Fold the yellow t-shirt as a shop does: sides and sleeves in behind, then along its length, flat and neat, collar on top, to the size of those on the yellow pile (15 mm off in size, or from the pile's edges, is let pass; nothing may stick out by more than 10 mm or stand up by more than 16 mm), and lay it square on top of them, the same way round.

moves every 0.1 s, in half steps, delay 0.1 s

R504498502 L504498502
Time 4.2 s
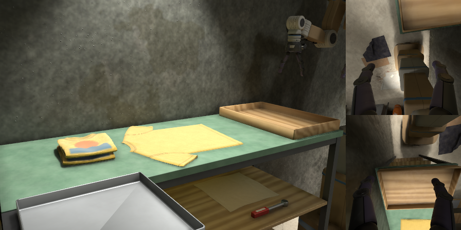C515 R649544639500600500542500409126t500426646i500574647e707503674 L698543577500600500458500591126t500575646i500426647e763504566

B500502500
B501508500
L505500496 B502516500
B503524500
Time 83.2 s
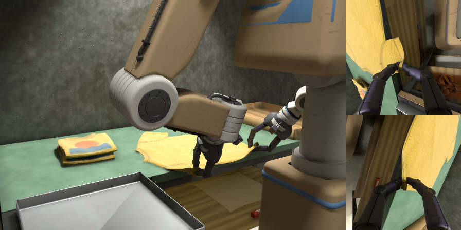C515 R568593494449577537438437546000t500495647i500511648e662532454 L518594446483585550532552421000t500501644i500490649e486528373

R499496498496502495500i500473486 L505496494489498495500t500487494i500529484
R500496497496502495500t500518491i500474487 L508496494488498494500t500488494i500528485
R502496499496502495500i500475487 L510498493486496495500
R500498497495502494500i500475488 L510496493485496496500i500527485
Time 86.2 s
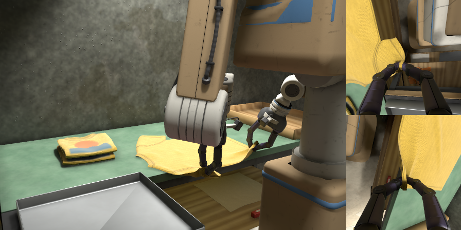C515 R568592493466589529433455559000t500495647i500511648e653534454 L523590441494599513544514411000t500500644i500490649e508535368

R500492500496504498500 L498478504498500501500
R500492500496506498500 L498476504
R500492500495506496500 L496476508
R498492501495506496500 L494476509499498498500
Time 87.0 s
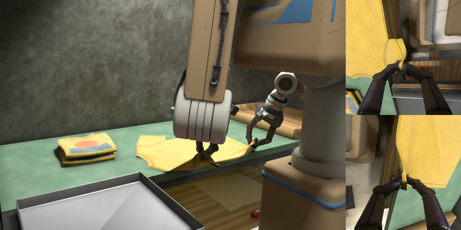C515 R568589494472592526437462567000t500495647i500511648e648535455 L521581446495599512544513411000t500500644i500490649e511535373

R497492502495506496500 L489476523
R497490502495508496500 L488476524
R498490504495508496500 L486478525
R496492505495508496500 L486478528
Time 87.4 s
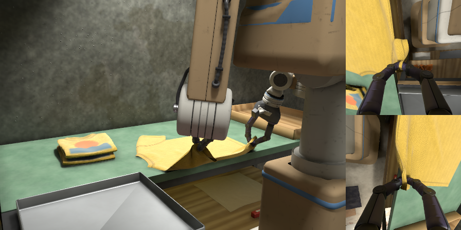C515 R567588495476594524439466572000t500495647i500511648e644535455 L518576451495599512544513411000t500500644i500490649e512536378

R496492505495508496500 L482480530498498501500
R498494507495506496500 L484484532
R498494507495506496500 L482486533
R496494505495508496500 L482486536
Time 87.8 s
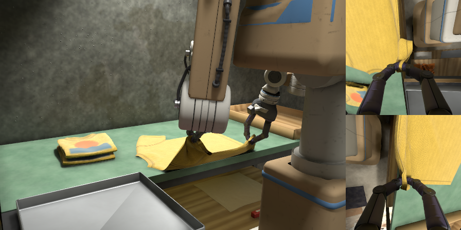C515 R567587497479596521442471576000t500495647i500511648e640536455 L514573458494599511545512412000t500500644i500490649e513535386

R498494507495508496500 L480488537
R495496506494508495500 L482492536
R495496506495508496500 L482494536
R496496508495508496500 L481496539
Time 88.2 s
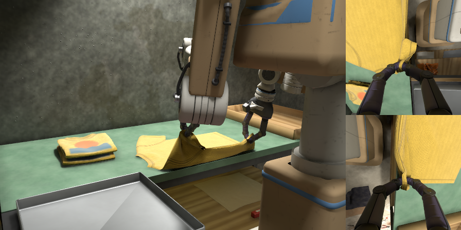C515 R566587499484597518446476581000t500495647i500511648e636535457 L510571466494599511545512412000t500500644i500490649e513534394

R498498507495508496500 L480500537
R498498507495508496500 L480504534500500500500
R496500505495508496500 L482506533
R496500505495508496500 L482506533
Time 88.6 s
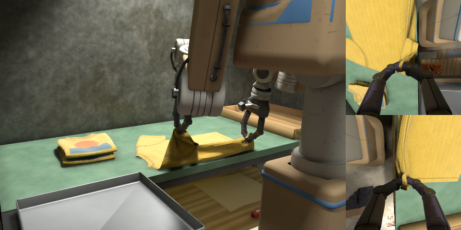C515 R565587500487598515451481585000t500495647i500511648e632535458 L505572474495599510545512412000t500500644i500490649e513532402

R496500505495508496500 L484508529
R496500505495506496500 L486512528500498500500
R496500505495506496500 L486514528
R498502504495508496500 L486514525
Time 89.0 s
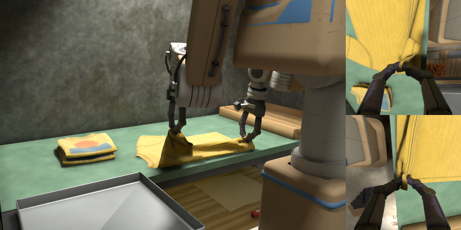C515 R564588502491599511455486588000t500495647i500511648e627534459 L502575481495599510546511412000t500500644i500490649e512529408

R498504504495508496500 L488516521
R498502504495506496500 L490516520
R500502503495506496500 L492518516
R498502501496506498500 L492518516
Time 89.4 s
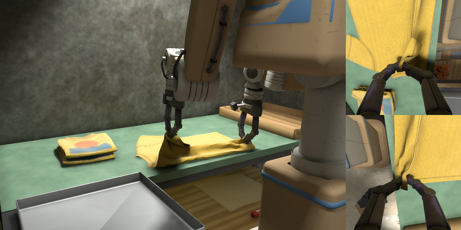C515 R563589503494600507459491591000t500495647i500511648e624533461 L499579486495599510546511412000t500500644i500490649e511527413

R498502501496506498500 L494518512500500500500
R498502501496506498500 L494516509
R498502501496506498500 L495516506
R500504500496506498500 L496518505
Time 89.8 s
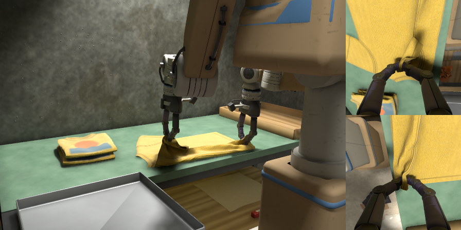C515 R563590503496600504463495593000t500495647i500511648e621532462 L497584489495599509546510412000t500500644i500490649e511525416

R500502500496504498500 L498516504
R500502500498504497500 L500514503
R500500500498504497500 L498514501500498500500
R502500499497504500500 L500512500
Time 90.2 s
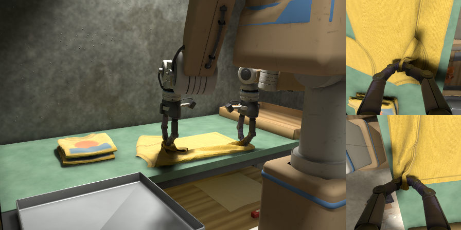C515 R563591504498600502467498594000t500495647i500511648e619531463 L497588491495599509546511412000t500500644i500490649e511524418

R502500499497504500500 L500510500
R502502499 L502508499
R502500499499502498500 L502504499
hold
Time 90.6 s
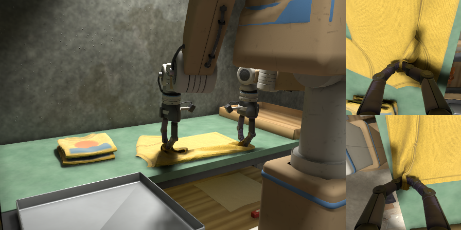C515 R563592504499600500469500595000t500495647i500511648e618531463 L496591491495599509547510412000t500500644i500490649e511523419

L500498497
hold
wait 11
L502492496
L504484492
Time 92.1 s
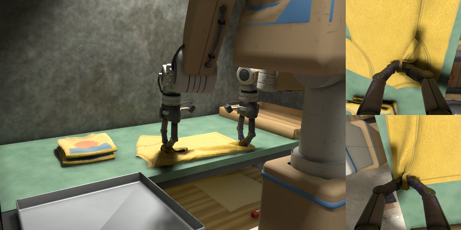C515 R563592504499600500469500595000t500495647i500511648e617531463 L496591491495599509547511412000t500500644i500490649e511523419

R500496497 L506478488
R500494497 L507474482
R500494500 L510468480
R500494500 L511466477
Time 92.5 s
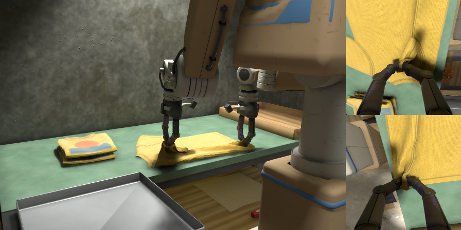C515 R563592504499600500469500595000t500495647i500511648e617531463 L498586488495599510547511412000t500500644i500490649e511525416

L509468479
L512472479
R502496499 L513474478
R502494499 L513478473
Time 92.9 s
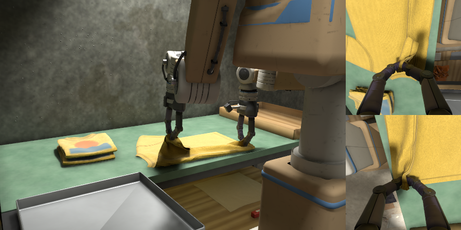C515 R563591504499600500469500595000t500495647i500511648e617531463 L500580484495599510547511412000t500500644i500490649e512527411

L513480471
L516480468
L516480471
R502496499 L516484474
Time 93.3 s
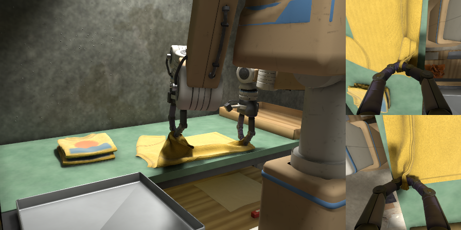C515 R563591504499600500469500595000t500495647i500511648e617531463 L503576478495599510547511412000t500500644i500490649e512530406

L510488480
L508492487
L504498495
L500504503
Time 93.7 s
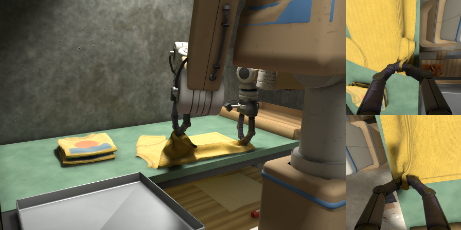C515 R563591504499600500469500595000t500495647i500511648e617530464 L505574475495599509547511412000t500500644i500490649e512531403

L496510508
R500498500 L494514512
R501498502 L492518516
R501498502 L492520516
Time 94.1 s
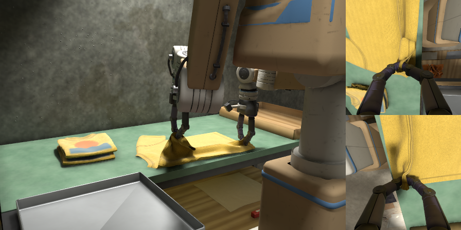C515 R563591504499600500469500595000t500495647i500511648e617530464 L504577477495599509547510412000t500500644i500490649e512531404

R501498502 L492522516
L492520516
R500498500 L492518513
R500498500 L493518510
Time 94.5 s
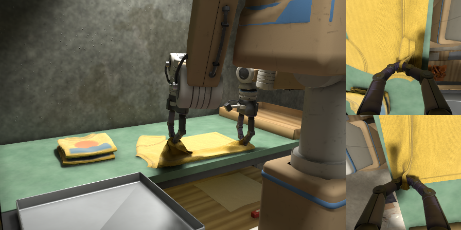C515 R563591505499600500469500595000t500495647i500511648e617530464 L502583481495599509547510412000t500500644i500490649e512529408

R500500500 L494520512
R501500502 L494520512
R501500502 L494520512
R500502500 L494520512
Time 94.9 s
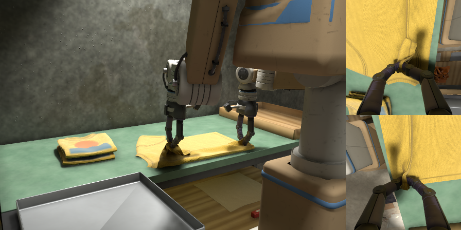C515 R562591505499600500469500595000t500495647i500511648e616530464 L500588484495599509547510412000t500500644i500490649e512528410

R500502500 L493516510
R500500500 L495514506
L496510505
R502498499 L500504503
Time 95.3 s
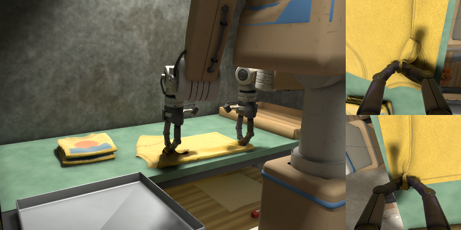C515 R562592506499600500469500595000t500495647i500511648e616530464 L498592486495599509547510412000t500500644i500490649e512526413

L500500500
hold
L500498497
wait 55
R500498500 L500498500
R500498503t500511494i500482491 L500498503t500495497i500520489
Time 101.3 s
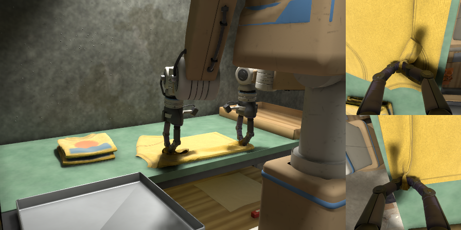C515 R562592506499600500469500595000t500495647i500511648e616530464 L498593487495599509547511412000t500500644i500490649e512526414

R499496506t500494498i500499496 L498496504t500511501i500502495
R499496506t500478499i500515498 L496496505t500521501i500485497
R499496506t500476500i500520500 L496496505t500529502i500480498
R499496506t500480500i500519501 L498496504t500523501i500480500
